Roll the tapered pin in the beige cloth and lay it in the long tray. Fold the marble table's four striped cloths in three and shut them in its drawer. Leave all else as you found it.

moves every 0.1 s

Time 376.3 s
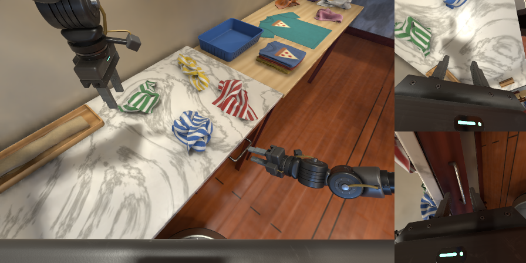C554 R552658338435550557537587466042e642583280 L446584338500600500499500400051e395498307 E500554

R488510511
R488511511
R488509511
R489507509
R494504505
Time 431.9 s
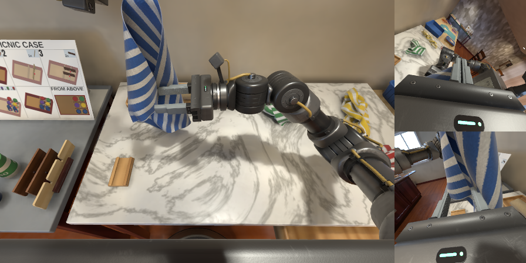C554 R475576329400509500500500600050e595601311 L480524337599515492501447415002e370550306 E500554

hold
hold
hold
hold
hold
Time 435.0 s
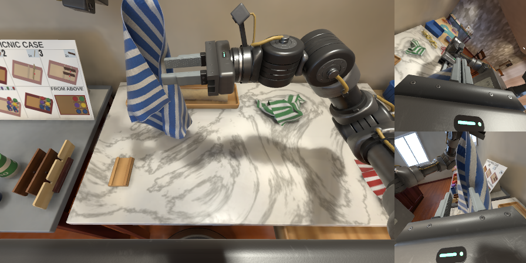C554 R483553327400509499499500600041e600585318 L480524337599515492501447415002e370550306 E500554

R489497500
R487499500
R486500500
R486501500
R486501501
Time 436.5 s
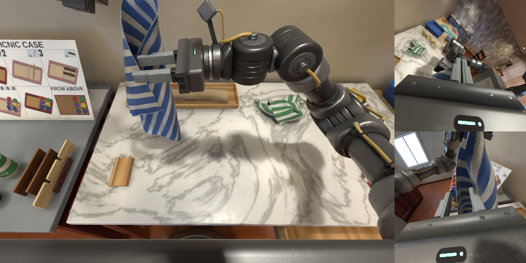C554 R470553327400509499499500600041e588584323 L480524337599515492501447415002e370550306 E500554

hold
hold
hold
hold
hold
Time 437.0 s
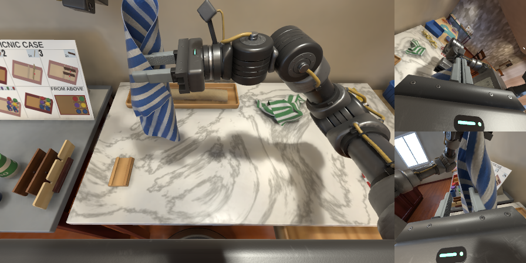C554 R470553327400509499499500600041e588584323 L480524337599515492501447415002e370550306 E500554

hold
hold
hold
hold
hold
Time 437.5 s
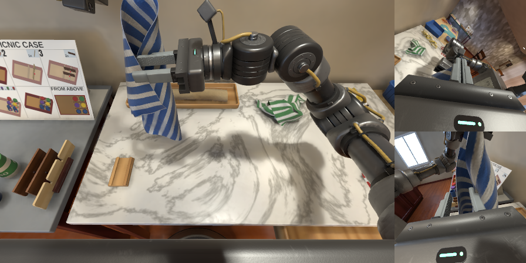C554 R470553327400509499499500600041e588584323 L480524337599515492501447415002e370550306 E500554

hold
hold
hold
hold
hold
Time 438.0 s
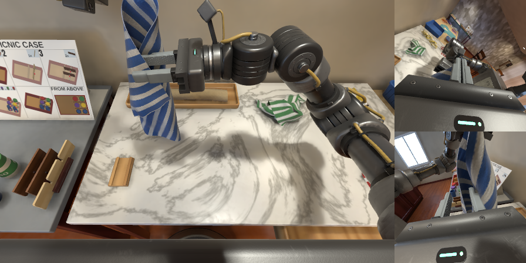C554 R470553327400509499499500600041e588584323 L480524337599515492501447415002e370550306 E500554

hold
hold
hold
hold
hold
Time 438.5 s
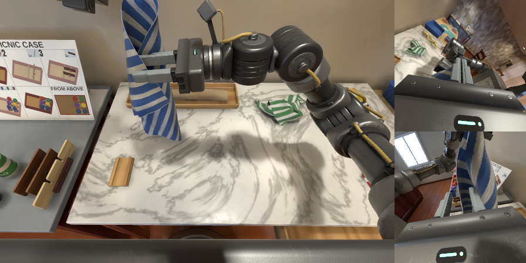C554 R470553327400509499499500600041e588584323 L480524337599515492501447415002e370550306 E500554

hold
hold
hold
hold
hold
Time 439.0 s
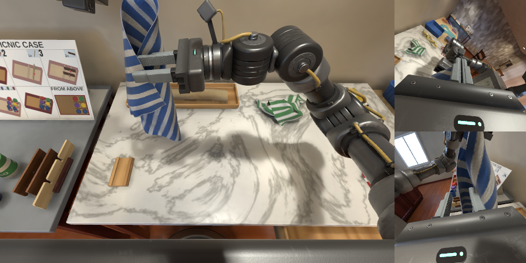C554 R470553327400509499499500600041e588584323 L480524337599515492501447415002e370550306 E500554

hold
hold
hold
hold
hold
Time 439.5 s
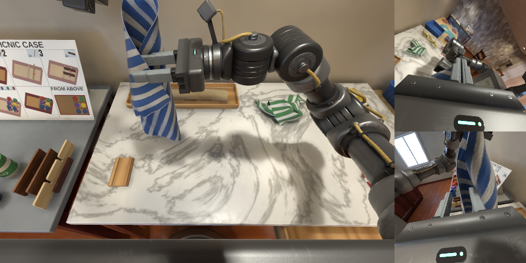C554 R470553327400509499499500600041e588584323 L480524337599515492501447415002e370550306 E500554

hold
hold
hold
R499505499
R499511499
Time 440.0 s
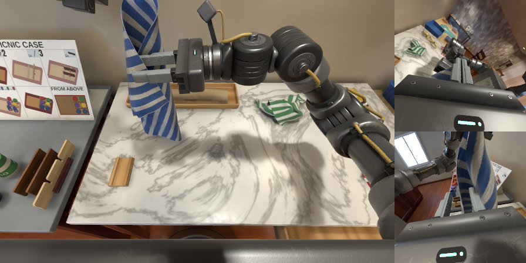C554 R469554327400509499499500600041e588585323 L480524337599515492501447415002e370550306 E500554

R499514499500500501500
R499515499
R499516498
R500515498
R501514499
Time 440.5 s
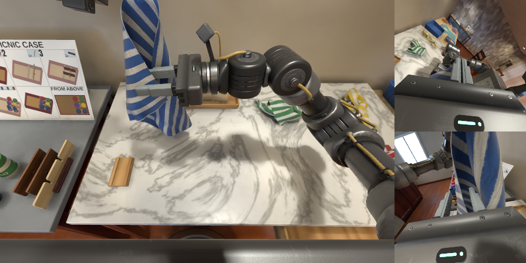C554 R469561327400508499499500600041e588592319 L480524337599515492501447415002e370550306 E500554

R502513499
R503513499
R504514499
R504514500
R504513500
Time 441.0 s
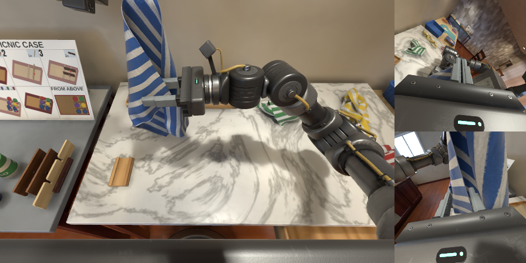C554 R470569326400508499499500600041e590597316 L480524337599515492501447415002e370550306 E500554

R504512500
R503512499
R502508499
hold
hold
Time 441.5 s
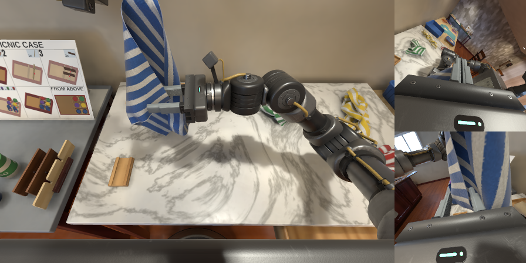C554 R472573326400508499499500600041e592600313 L480524337599515492501447415002e370550306 E500554

hold
hold
hold
hold
hold
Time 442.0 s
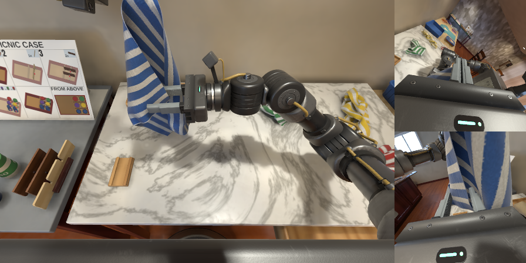C554 R472573326400508499499500600041e592600313 L480524337599515492501447415002e370550306 E500554

hold
hold
hold
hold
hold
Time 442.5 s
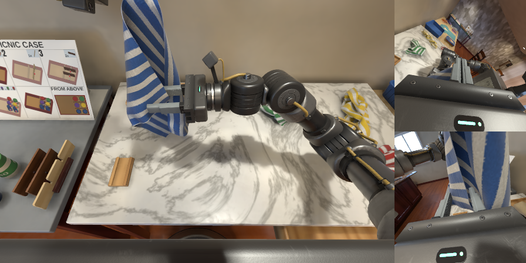C554 R472573326400508499499500600041e592600313 L480524337599515492501447415002e370550306 E500554

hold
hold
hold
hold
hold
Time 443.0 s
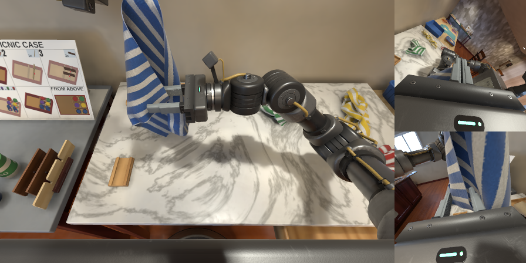C554 R472573326400508499499500600041e592600313 L480524337599515492501447415002e370550306 E500554

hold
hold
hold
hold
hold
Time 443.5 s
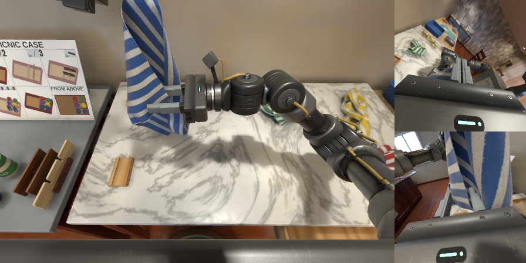C554 R472573326400508499499500600041e592600313 L480524337599515492501447415002e370550306 E500554

R503501500
R505502501500501500497
R507503501
R507504501500500499495
R507504501
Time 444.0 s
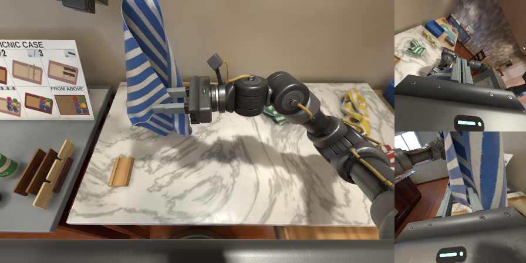C554 R475575327400509500500500600036e595601312 L480524337599515492501447415002e370550306 E500554

R506503501
hold
R502500500
hold
hold
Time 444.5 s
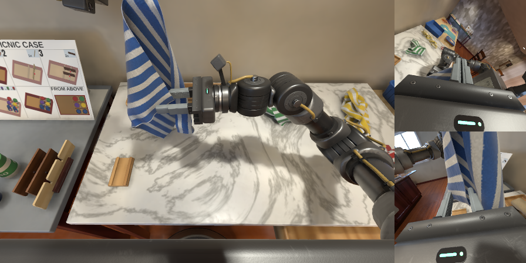C554 R476575327400509500500500600036e596601311 L480524337599515492501447415002e370550306 E500554

hold
R500500500500500500464
hold
hold
hold
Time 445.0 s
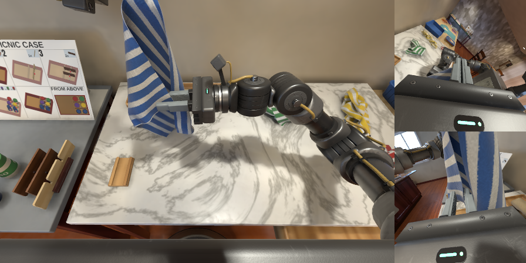C554 R476576327400509500500500600012e596601311 L480524337599515492501447415002e370550306 E500554

hold
hold
hold
hold
hold
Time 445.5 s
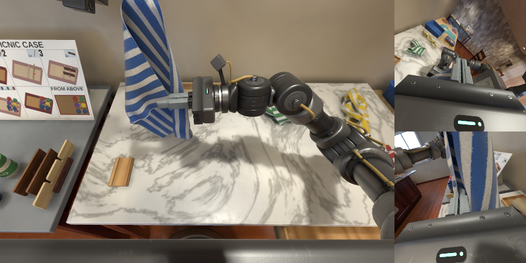C554 R476575327400509500500500600002e596601311 L480524337599515492501447415002e370550306 E500554

hold
hold
hold
hold
hold
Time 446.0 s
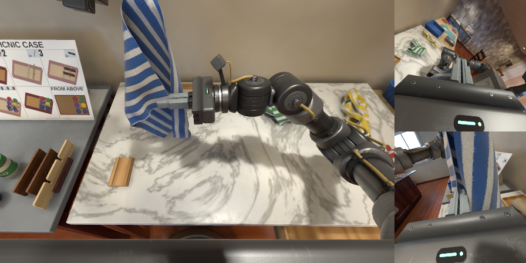C554 R476575327400509500500500600002e596601311 L480524337599515492501447415002e370550306 E500554

hold
R504498499500500498500 L500502500502501502500
R509496498500500495500 L500503500505502505500
R515493497500500492500 L500505499509503509500
R519492495500500490500 L501506499511503511500
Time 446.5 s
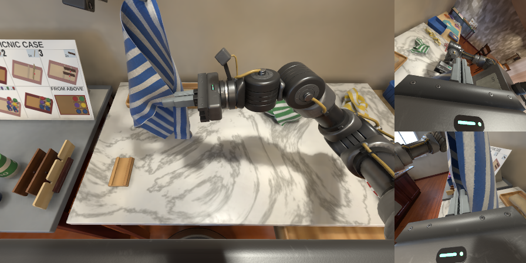C554 R480574326401516500500500600002e600595313 L480526337597522490502454411002e371546307 E500554

R521491495500500489500 L501506499512503512500
R521490495500500489500 L500507500513503512500
R520490495500499489500 L499507500513503512500
R520491495500499489500 L499507501513503512500
R520491495500500489500 L500507501513503512500
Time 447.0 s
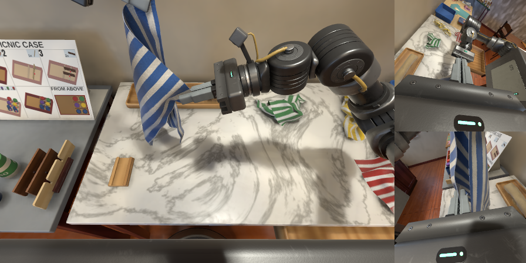C554 R492569324407536500500500600002e608578318 L480530337589546493504478402002e374533308 E500554

R521491496499500489500 L500507501513503513500
R521491496499500489500 L499507500512503513500
R521490498500500488500 L499508501512504513500
R520489501500499488500 L500509501509503513500
R520489505500499488500 L500511500506502514500
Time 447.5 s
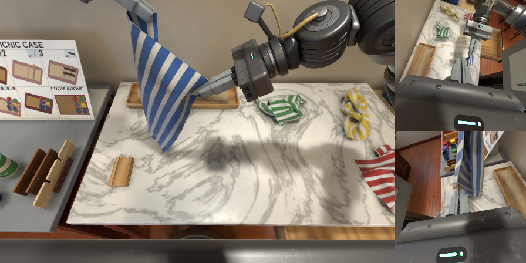C554 R503563323416555499500501600002e613559319 L480534338575566499500498400002e379520309 E500554

R520489509500500487500e504458500 L500513500503501515500e517473501
R520487512500500486500e504451498 L501514500501500516500e519470499
R521486514500500486500e503449496 L501514500500500516500e521467497
R521486514500500486500e500451494 L500514499500500516500e523468496
R521486514500500486500e498451493 L500514499501500516500e525468496
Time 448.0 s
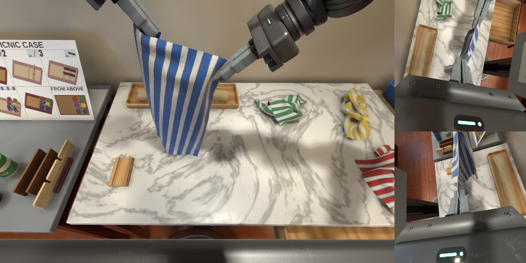C554 R513557330432574499500501600002e614535318 L480542338553585499500499400002e389505308 E500554

R520487514500500486500e495453492 L500514500501500516500e527469495
R520486514501500486500e492454491 L499514500500500516500e529469494
R520486513501500486500e490456490 L499513500500500516500e530473494
R518488512500500488500e491461489 L499511500501500514500e528478495
R514491509500500492500e493470489 L499508499500500510500e521484496
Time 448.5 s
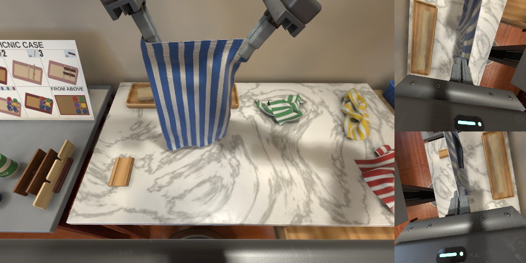C554 R523550337451587499499501600002e610512313 L480549338529596500500500400002e404491306 E500554

R508495505500500495500e497483493 L498504500500500506500
Re500494497 L497502500
hold
hold
R503500500
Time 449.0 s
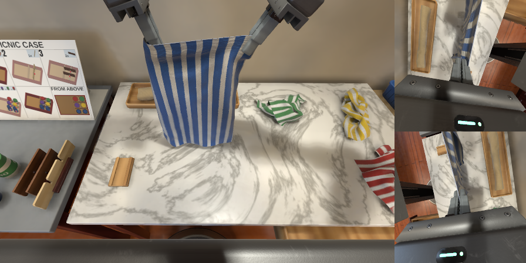C554 R524549337453588499499501600002e609508311 L480549338527596500500500400002e407488305 E500554

hold
hold
hold
hold
hold
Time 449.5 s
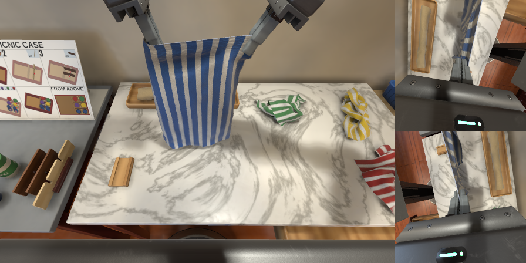C554 R524549338453588499499501600002e609508311 L480549338527596500500500400002e407488305 E500554

hold
hold
hold
hold
hold
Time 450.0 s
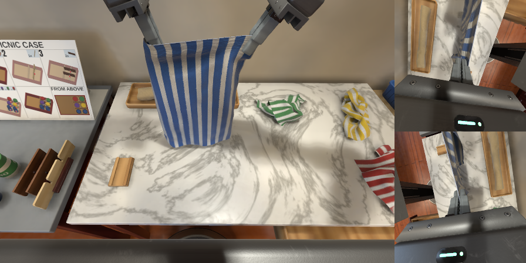C554 R524549338453588499499501600002e609508311 L480549338527596500500500400002e407488305 E500554

hold
hold
hold
hold
hold
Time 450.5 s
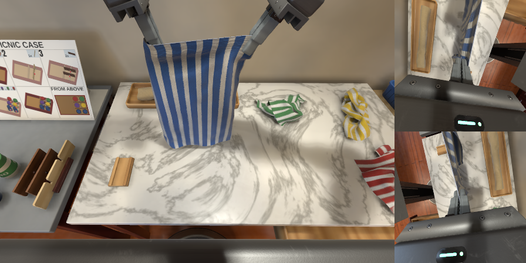C554 R524549338453588499499501600002e609508311 L480549338527596500500500400002e407488305 E500554

hold
hold
hold
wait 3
R502496503500501501500 L497495502
R501492506e500492495 L498490505e506489493
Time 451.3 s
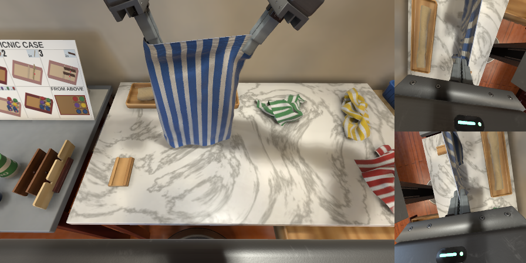C554 R524549338453588499499500600002e609508311 L480549338527596500500500400002e408488305 E500554

R501491508501501500500e498488494 L499488509500500501500e510485490
R501492511e497488495 L499489511501500501500e511488493
R501494516502500501500e496489495 L499492516502500501500e510494498
R501497522503500501500e495489495 L499496521503500500500e510498501
R501500525503501500500e494489496 L499499524503501500500
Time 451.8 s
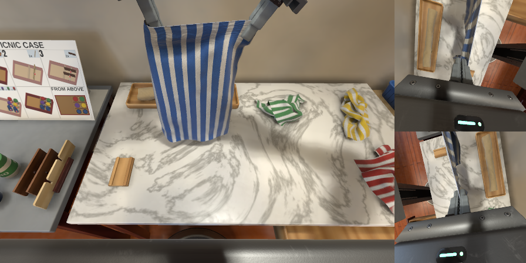C554 R524545345453588502500498600002e606501309 L481544346526597502501502400002e414483303 E500554

R501500525503501500500e493490497 L498500525503501500500
R502499524504500500500e492493500 L499499524503500500500
R502499524504500500500e492497502 L499499524503500500500
R502499524503500500500 L499499524504500500500
R502500525503501501500 L499499525504500500500
